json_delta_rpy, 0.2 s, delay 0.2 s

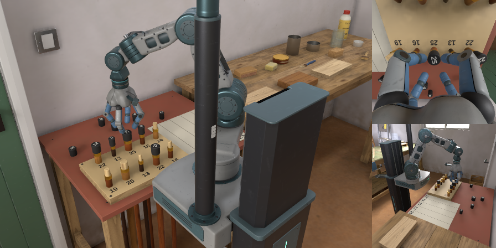R 463 93 136, 1 1 -100, 72 69 2, 51, tips 0 -36 157, 36 0 157, 0 34 157, -34 0 157. Base. Camera -580 645 827, 66 -54 -51, -64 -77 -2

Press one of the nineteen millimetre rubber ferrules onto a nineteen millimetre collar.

{"arm": {"position": {"x": 42.6, "y": -4.1, "z": -7.6}, "grip": 0.31, "ring": {"ring_x": -0.3, "ring_y": 0.0, "ring_z": 1.1}}}
